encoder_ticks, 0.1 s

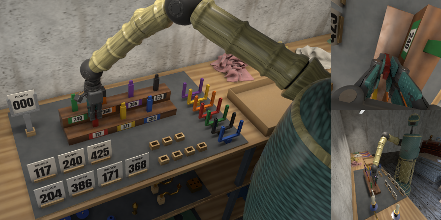R joints 109 2 8 70 -13 -40 132, 908 -184 117, 1 0 -100, 85 -52 1, 13. Torso joints 829. Base. Camera 152 632 1121, 35 -67 -66, -85 -52 8
3289,2070,2135,2842,1904,1595,3547,13,829,0,0,2048

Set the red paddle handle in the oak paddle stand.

3289,2066,2131,2842,1902,1596,3551,32,829,0,0,2048
